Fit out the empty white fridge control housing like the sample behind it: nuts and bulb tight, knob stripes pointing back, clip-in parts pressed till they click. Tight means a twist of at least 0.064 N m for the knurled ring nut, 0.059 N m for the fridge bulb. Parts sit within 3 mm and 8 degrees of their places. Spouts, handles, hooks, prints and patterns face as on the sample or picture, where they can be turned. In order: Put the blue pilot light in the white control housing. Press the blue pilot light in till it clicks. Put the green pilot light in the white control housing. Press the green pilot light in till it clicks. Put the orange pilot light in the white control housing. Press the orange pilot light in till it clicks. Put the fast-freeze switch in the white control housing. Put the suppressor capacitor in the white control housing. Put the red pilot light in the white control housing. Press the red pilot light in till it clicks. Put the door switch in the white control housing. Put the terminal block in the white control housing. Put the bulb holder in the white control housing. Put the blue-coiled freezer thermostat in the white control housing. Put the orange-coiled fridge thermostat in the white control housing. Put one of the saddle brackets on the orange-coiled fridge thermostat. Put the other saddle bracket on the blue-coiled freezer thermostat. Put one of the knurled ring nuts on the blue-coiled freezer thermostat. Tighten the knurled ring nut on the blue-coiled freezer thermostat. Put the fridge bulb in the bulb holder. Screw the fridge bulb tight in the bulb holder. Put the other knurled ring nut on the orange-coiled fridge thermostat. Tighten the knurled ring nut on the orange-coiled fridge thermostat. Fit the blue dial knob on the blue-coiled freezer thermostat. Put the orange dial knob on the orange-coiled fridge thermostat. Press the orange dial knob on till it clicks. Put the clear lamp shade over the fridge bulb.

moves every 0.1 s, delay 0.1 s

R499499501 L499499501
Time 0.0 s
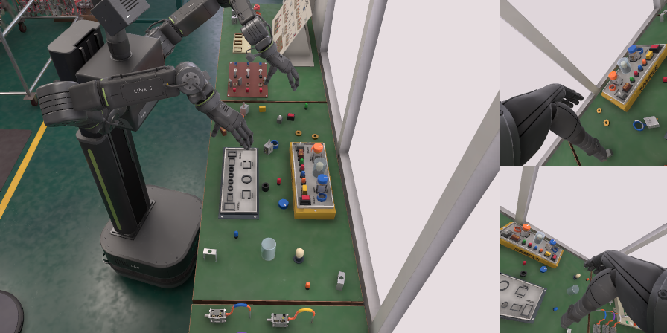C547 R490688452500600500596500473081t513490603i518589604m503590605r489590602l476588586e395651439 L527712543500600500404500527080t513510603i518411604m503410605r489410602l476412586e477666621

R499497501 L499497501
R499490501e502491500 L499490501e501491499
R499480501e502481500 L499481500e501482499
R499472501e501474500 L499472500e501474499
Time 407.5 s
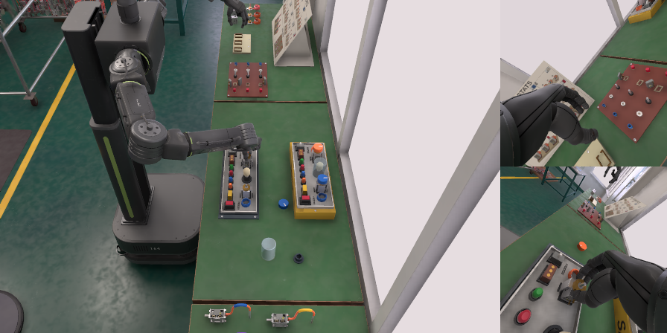C547 R499757504499600500519500598017t512524604i520553605m504554605r492536547l482535543e434691451 L486724666500600500403500525036t513485605i520436606m506436605r491466555l482467550e399699705

R500499500
Ri498491497
R500499500500501500500
hold
hold
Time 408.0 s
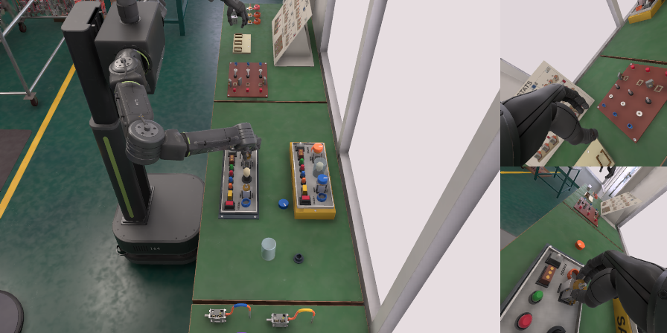C547 R499757504499600500524500597016t513524604i520552605m504554605r492536547l482535543e433692451 L486724666500600500403500525036t513485605i520436606m506436605r491466555l482467550e399699705

hold
Rt501511497i499496499m500493498
R500499500500499500500t500499500i501500500m500499500
Ri500501500m500501500
R500499500500496500500t500499500i500502500m500502500
R499498500500482500500t500499500i499502500
R499497500500466500500t500498500i500503500m500503500
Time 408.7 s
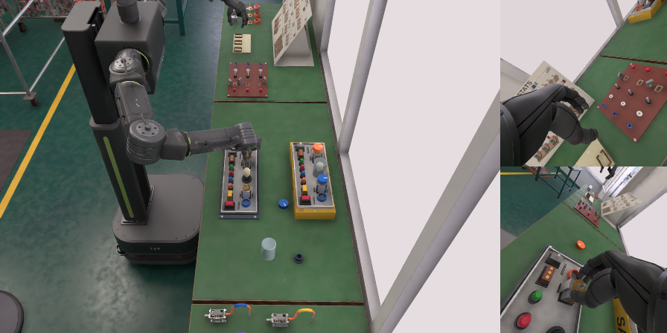C547 R499757504499600500523500597020t513522605i520554605m504556606r492536547l482535543e433692451 L486724666500600500403500525036t513485605i520436606m506436605r491466555l482467550e399699705

R499497500500455500500t500495500i500506500m500504500r500500502l500499502
R499498499500454499500r500499503e534499516
R499500499500468499500t499498500m501503500r500498506l501498505
R499501500500484500500l500499502
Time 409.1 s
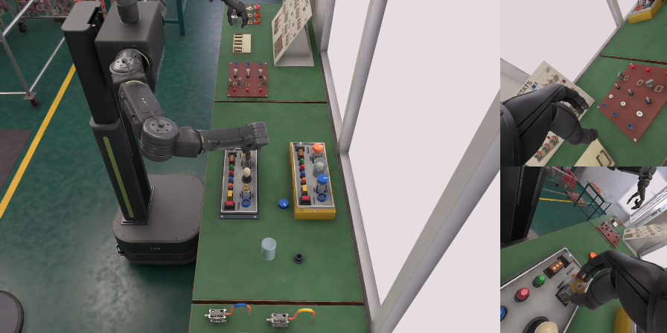C547 R499756504500600500476500597029t513518605i520559605m504560606r492535549l481534544e443692455 L487724666500600500403500525036t513485605i520436606m506436605r491466555l482467550e399699705

R498502500r500500503l501498503
Rr500500502l500499502
R499500499500500500500r500500502l501499502
hold
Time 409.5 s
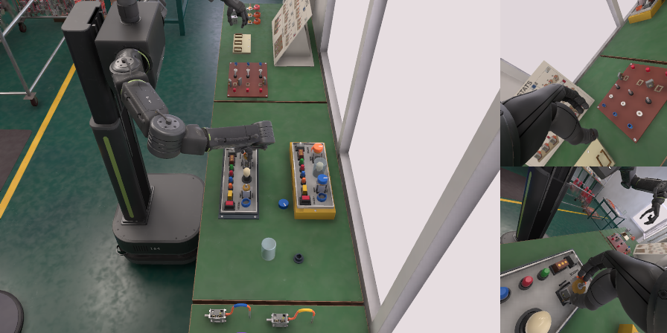C547 R499757504500600500462500593030t512518605i520561605m505561606r492534553l482532548e446692457 L486724666500600500403500525036t513485605i520436606m506436605r491466555l482467550e399699705

Rl500500501
Rt500503500i500497500m500497500r500500501l500501501
Rt500506500i500495500m500494500
R499500500500501500500i500495500
Rt500505500i500495500m500494500
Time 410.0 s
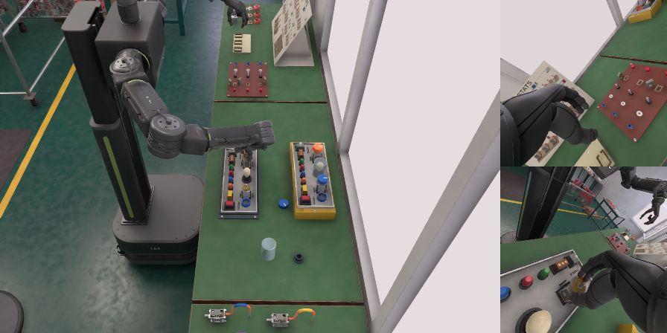C547 R499757504500600500462500593026t512520605i520558605m505559606r492534555l482533550e446692457 L486724666500600500403500525036t513485605i520436606m506436605r491466555l482467550e399699705

R499500500500501500500t500500499i500495500m500494500
R499499500500502500500i500495500m500499500
R499500500500504500500t501510498i499496499m500495498r500500499
R499500499500508500500t502521494i498493497m500492495r500500497l500500498
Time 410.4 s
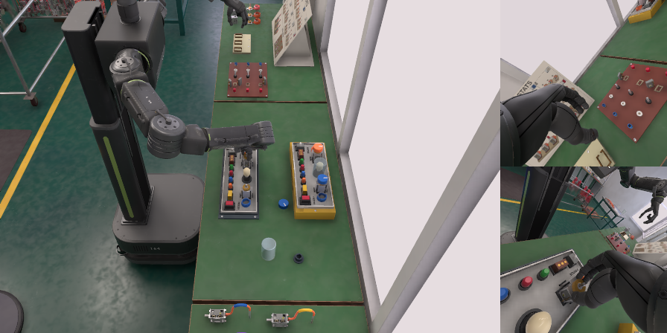C547 R499757504500600500464500593020t512521604i520554606m505554606r492534556l482533550e445692457 L486724666500600500403500525036t513485605i520436606m506436605r491466555l482467550e399699705

R499500499500512499500t503528490i498490496m499488494
R499499500500515499500t503526490i498489496l501500498
R499499500500517500500t502521493i499490497r500500498l501500498
R500499500500517500500t502516495i499492498m500490496r500500498
